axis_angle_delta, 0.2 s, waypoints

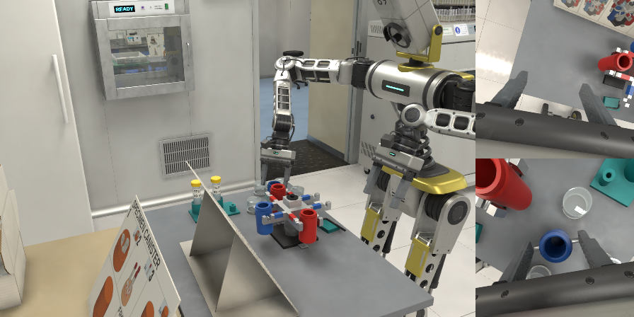R 421 -200 89, 27 23 -93, 65 -76 0, 70. L 363 262 232, 42 2 -91, 6 -100 1, 80. Base. Camera 1055 1025 722, -35 -86 -36, -92 39 -3

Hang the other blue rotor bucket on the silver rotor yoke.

right position: 0.0 0.0 0.0
left position: 0.0 0.0 0.0
